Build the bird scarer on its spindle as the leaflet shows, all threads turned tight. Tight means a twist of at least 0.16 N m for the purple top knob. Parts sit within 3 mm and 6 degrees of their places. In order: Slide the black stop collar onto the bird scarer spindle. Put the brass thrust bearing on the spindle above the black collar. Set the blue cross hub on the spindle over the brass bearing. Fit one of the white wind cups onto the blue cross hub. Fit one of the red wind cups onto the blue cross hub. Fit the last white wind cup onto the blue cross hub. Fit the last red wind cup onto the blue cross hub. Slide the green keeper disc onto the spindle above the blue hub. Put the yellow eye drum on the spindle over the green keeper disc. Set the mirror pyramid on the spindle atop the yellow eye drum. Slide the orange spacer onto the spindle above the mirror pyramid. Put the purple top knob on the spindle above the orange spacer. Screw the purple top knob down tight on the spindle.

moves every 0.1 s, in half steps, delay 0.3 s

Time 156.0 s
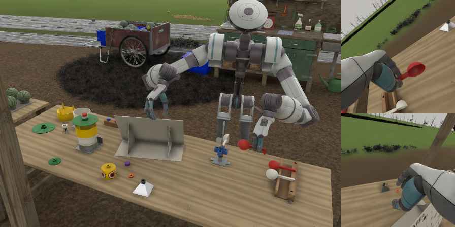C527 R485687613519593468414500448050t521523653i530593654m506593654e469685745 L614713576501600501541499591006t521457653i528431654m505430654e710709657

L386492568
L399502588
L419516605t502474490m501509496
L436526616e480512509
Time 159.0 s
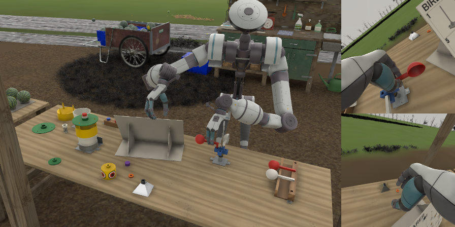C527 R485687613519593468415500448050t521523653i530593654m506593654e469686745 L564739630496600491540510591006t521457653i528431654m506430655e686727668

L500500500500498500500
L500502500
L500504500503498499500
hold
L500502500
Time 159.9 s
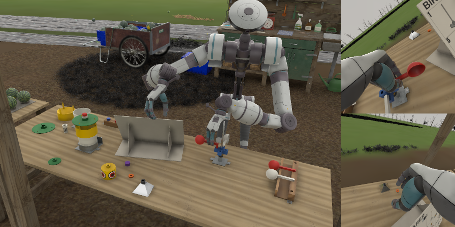C527 R485687613519593468415500448050t521523653i530593654m506593654e469686745 L564740630496600493539508592006t521457653i528431654m506430655e685727669

L500508500
L500508500
L500510500
L500510500t501475490i501518492
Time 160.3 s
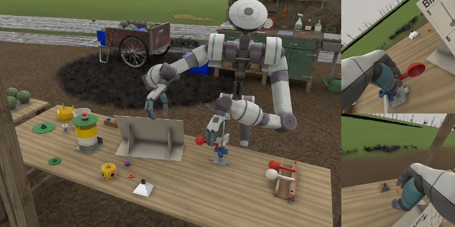C527 R485687613519593468415500448050t521523653i530593654m506593654e469686745 L564741630496600493539508592006t521457653i528431654m506430655e686728669

L500512500
L500512500
L500512500t501474490i499516493
L500508500
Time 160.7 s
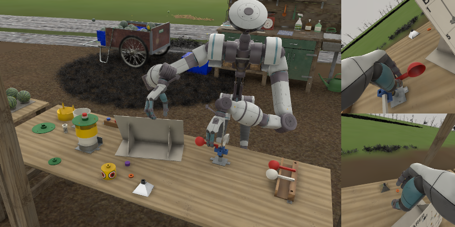C527 R485687613519593468415500448050t521523653i530593654m506593654e469686745 L564743630496600492539508592006t521457653i530431654m506430655e686728670

L500504500
hold
hold
L501500503499504502500
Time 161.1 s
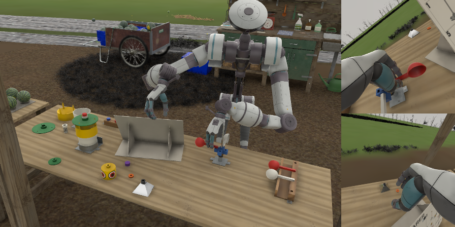C527 R485687613519593468415500448050t521523653i530593654m506593654e469686745 L564745630496600493539508592006t521457653i531432654m506430655e686729671

L503500507499510502500
L505500510500518500500e528490489
L508500514500526500500e537484486
L511500516500534500500
L514500519499538502500
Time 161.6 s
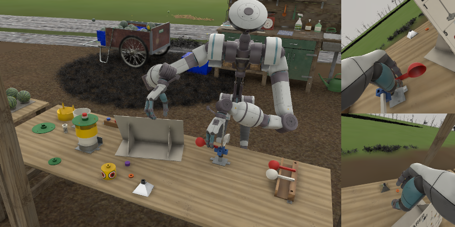C527 R485687613519593468415500448050t521523653i530593654m506593654e469686745 L565745631495600492543509590006t521457653i531432654m506430655e688729671

L517500518501540503500
L517500518502540501500
L516498515502540501500
L519500515502540501500t502474490
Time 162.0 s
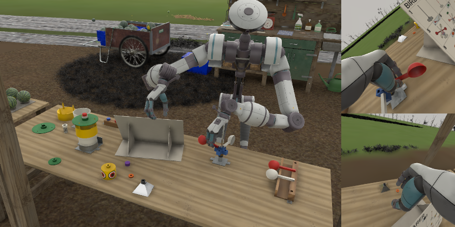C527 R485687613519593468415500448050t521523653i530593654m506593654e469686745 L567745635494600492563510577006t521457653i531432654m506430655e697725668

L520500513502540501500
L521500511502540501500e546460480
L522500509502540501500e543458477
L522500507502540501500e539458480
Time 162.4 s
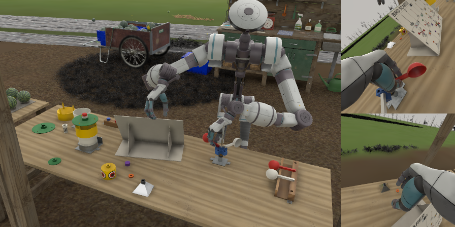C527 R485687613519593468415500448050t521523653i530593654m506593654e469686745 L571745638492600495583509556006t521457653i531432654m506430655e707720666

L522500507502538501500e535460482
L523498505502538501500e531460482
L524500503502540501500
L523500501502540501500
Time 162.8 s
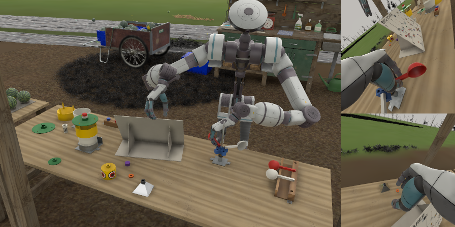C527 R485687613519593468415500448050t521523653i530593654m506593654e469686745 L575745640491600497595509530006t521457653i531432654m506430655e716712661

L524500499503540499500
L523500498503540499500t503474490
L524500496500540500500
L524502496500538500500
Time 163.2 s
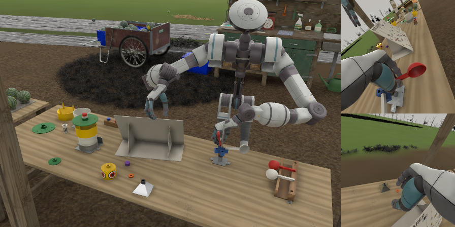C527 R485687613519593468415500448050t521523653i530593654m506593654e469686745 L580745641490600499600510503006t521457653i531432654m506430655e722704658

L520500494500536500500
L518498495503532499500
L512500496503524499500
L508500495501514498500
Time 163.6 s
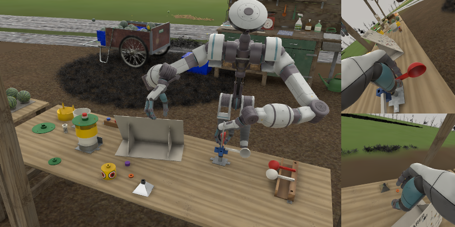C527 R485687613519593468415500448050t521523653i530593654m506593654e469686745 L585745640491600502596509475006t521457653i531431654m506430655e723699655

hold
L503500499500502500500
hold
hold
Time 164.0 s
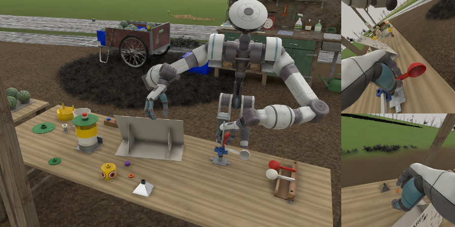C527 R485687613519593468415500448050t521523653i530593654m506593654e469686745 L587745639492600504592509461006t522457653i531431654m506430655e722698653

hold
Lt502480493i498512495m500507497
Lt501493498i499504498m500503499
Lt500501500i501500500m500499500
Li501500500
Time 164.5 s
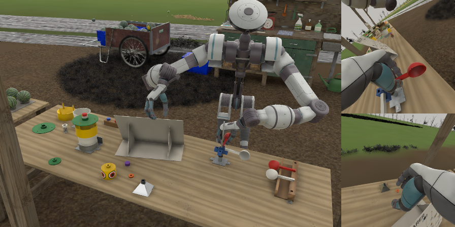C527 R485687613519593468415500448050t521523653i530593654m506593654e469686745 L587745639491600504591510461006t522457653i531431654m506430655e722698653

Lt500501500i501500500m500499500
Li500499500m500499500
Lt500502500i500497500m500497500
Lt500506500i499491500m500492500
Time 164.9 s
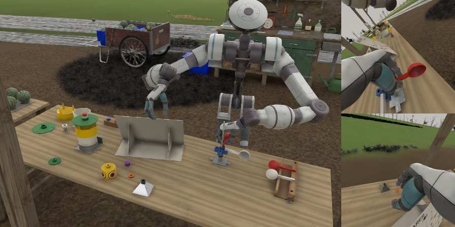C527 R485687613519593468415500448050t521523653i530593654m506593654e469686745 L587745639491600504591510461010t521459653i531430655m506428655e722698653

Lt500507500i499491500
Lt500504500i499494500
Lt500500501
Lt500499500m500499499
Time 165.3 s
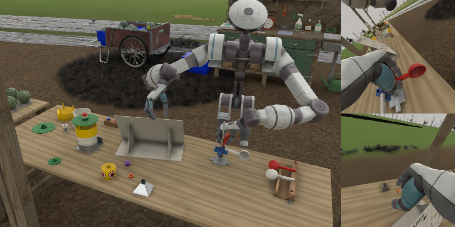C527 R485687613519593468415500448050t521523653i530593654m506593654e469686745 L587745639491600504591510461016t521462653i531426655m506425655e722698653

L500498500
L500488500t500499500
L503472499
L506450499498496499500
L514434500499492497500
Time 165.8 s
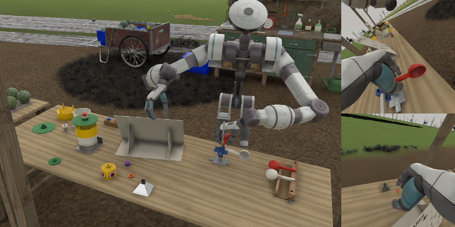C527 R485687613519593468415500448050t521523653i530593654m506593654e469686745 L587745639491600504591510461024t521465653i530420655m506420654e722698653

L543424506499480497500e554458504
L578426512501468498500e594452524
L611446511501458498500e627454550
L627474505501454498500e636458570
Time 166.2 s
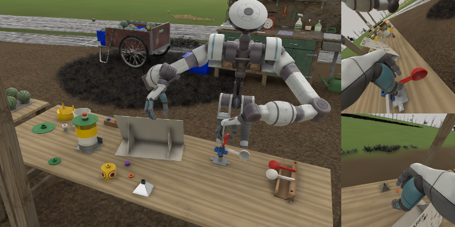C527 R485687613519593468415500448050t521523653i530593654m506593654e469686745 L589736639492600503593509463024t521464653i530420655m505419654e724694652

L631502481499452497500
L622516454499450497500
L605530427502446497500
L588534406502444497500
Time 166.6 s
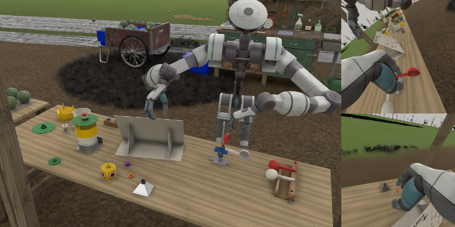C527 R485687613520593468415500448050t521523653i530593654m506593654e469686745 L609725641493600501599507490024t521464653i530420655m505419654e747685661

L574534391500444496500
L565532383500444496500
L561524378500446496500e500500500
L558518375500446496500e492502490
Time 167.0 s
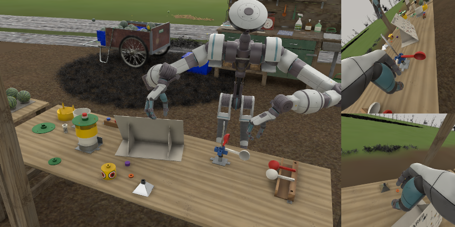C527 R485687613519593468415500448050t521523653i530593654m506593654e469686745 L631729627494600499596506527024t521464653i530420655m505419654e765679674

L557510373499446494500e484504485
L556510374500448496500
L556512374500452496500
L553528382500456496500
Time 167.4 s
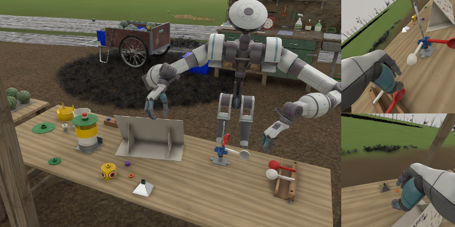C527 R485687613519593468415500448050t521523653i530593654m506593654e469686745 L644734603497600499579503562024t521464654i530420655m505419654e766679676

L542548408499462497500
L527562439499472497500
L511560471498484499500
L501542491497494498500
